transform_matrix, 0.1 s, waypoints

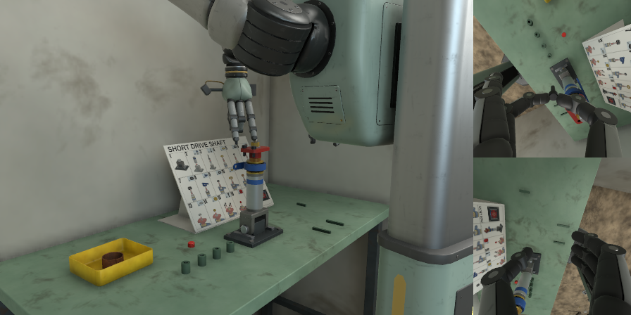R 457 -308 279, 0 0 -100, -85 -53 0, 63, tips 0 -41 144, 23 40 146, 0 40 146, -23 39 147. L 402 89 326, -1 0 -100, 95 -31 -1, 9, tips 0 15 129, 23 -84 143, 0 -11 131, -23 -87 141. Base. Camera -437 635 423, 83 -54 -16, -55 -84 0
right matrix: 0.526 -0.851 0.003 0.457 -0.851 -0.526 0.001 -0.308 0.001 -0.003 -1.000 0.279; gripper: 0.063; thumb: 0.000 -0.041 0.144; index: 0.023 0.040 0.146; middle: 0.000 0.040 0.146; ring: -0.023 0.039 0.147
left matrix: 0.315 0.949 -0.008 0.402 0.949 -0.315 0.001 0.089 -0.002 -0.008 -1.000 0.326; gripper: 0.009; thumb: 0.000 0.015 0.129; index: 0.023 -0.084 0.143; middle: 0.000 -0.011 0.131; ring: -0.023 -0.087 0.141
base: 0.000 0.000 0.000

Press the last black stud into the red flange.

right matrix: 0.522 -0.853 0.002 0.457 -0.853 -0.522 0.007 -0.308 -0.005 -0.005 -1.000 0.279; gripper: 0.064; thumb: 0.000 -0.042 0.145; ring: -0.023 0.040 0.147
left matrix: 0.303 0.953 -0.004 0.424 0.953 -0.303 0.000 0.024 -0.002 -0.004 -1.000 0.360; gripper: 0.000; thumb: 0.000 0.011 0.126; middle: 0.000 -0.004 0.127
base: 0.000 0.000 0.001
